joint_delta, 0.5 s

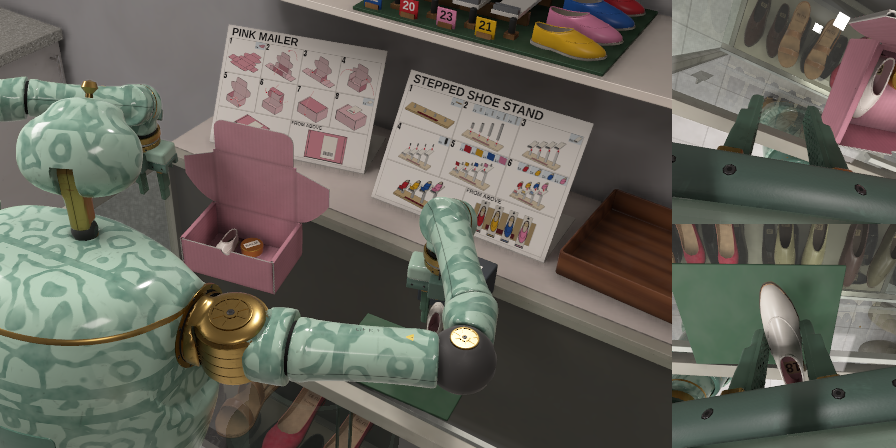R joints 104 78 -92 107 130 -114 57, 428 -431 112, 0 0 -100, 16 -99 0, 31. L joints 121 44 -111 104 129 -95 89, 500 215 141, 9 0 -100, 6 -100 0, 40. Torso joints 315. Base. Camera -617 -700 1105, 73 33 -60, 42 -91 2

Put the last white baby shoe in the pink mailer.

R519276487489519519733493 L498500500500499501499500 T501 B500500500
